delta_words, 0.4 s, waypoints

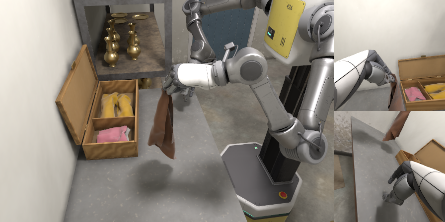R 103 660 964, -3 100 -6, -57 -7 -82, 21, tips 14 25 134, 16 77 135, 7 47 80, -11 43 72. L 2 372 590, -52 75 40, 85 42 31, 0, tips 17 -43 135, 18 -57 136, 7 -48 68, -11 -47 60. Base. Camera 742, 0 61 79, 100 0 0

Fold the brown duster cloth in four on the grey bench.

R right 0 open 1t500500500i500500500m500500500r500500500 L right 12 up 5 away 59 tipnear 1 cw 5 tipleft 1t504470487i506529486m500500500r500500500 B500500500
